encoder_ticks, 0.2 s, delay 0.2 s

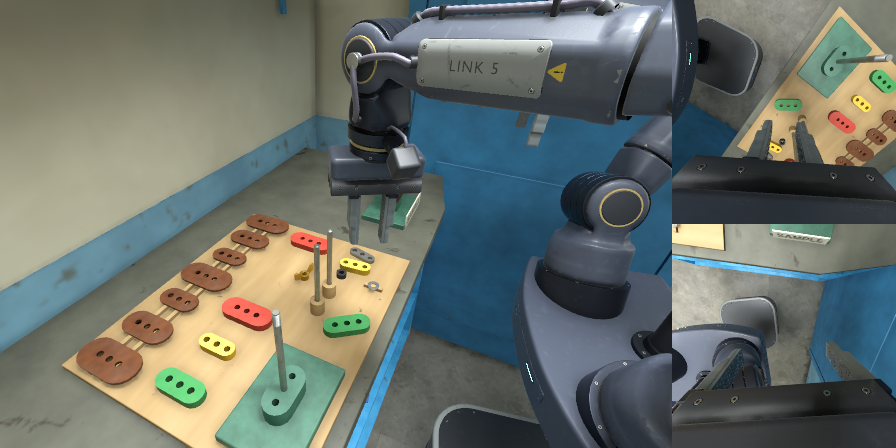R joints -3 -30 -3 113 -21 97 -2, 198 -320 289, 0 0 -100, 0 -100 0, 110. L joints -20 27 8 78 -21 85 -38, 469 89 252, 0 0 -100, 94 34 0, 30. Torso joints 500. Base. Camera 425 486 534, 18 -81 -56, -97 -24 2
2011,1701,2019,3332,1803,3157,2028,110,1817,2358,2144,2938,1804,3015,1613,30,500,0,0,2048

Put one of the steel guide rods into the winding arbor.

2011,1698,2019,3333,1803,3158,2027,110,1816,2356,2144,2940,1804,3015,1614,30,500,71,39,1934
